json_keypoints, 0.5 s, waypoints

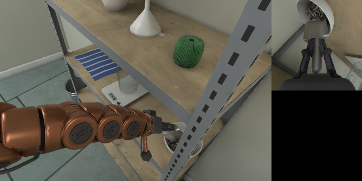R 385 -636 138, 39 -66 -65, 25 75 -61, 18. Camera 56 -535 665, 69 5 -73, 10 -99 4
{"arm": {"points": [337.6, -557.6, 215.8, 380.0, -650.6, 150.1, 389.4, -621.9, 126.6]}}

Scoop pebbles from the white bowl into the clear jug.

{"arm": {"points": [356.7, -546.9, 205.0, 384.9, -641.0, 135.3, 385.5, -627.6, 120.4]}}
